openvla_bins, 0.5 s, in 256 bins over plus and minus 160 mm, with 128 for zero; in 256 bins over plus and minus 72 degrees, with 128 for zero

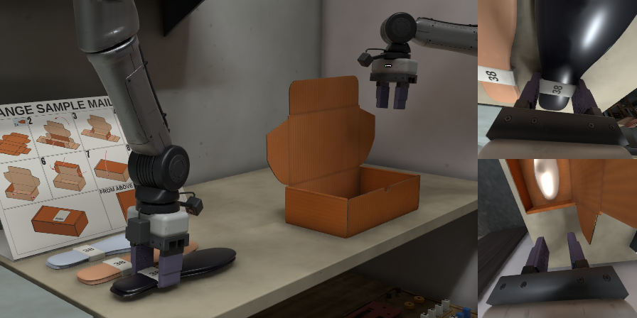R 358 -131 1456, -7 99 10, -72 -12 68, 35. L -133 182 990, -5 99 13, 74 12 -66, 54. Base. Camera 1193, -1 -98 -20

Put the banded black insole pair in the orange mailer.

128 128 128 128 128 128 94 164 75 148 128 128 128 109 128 128 128
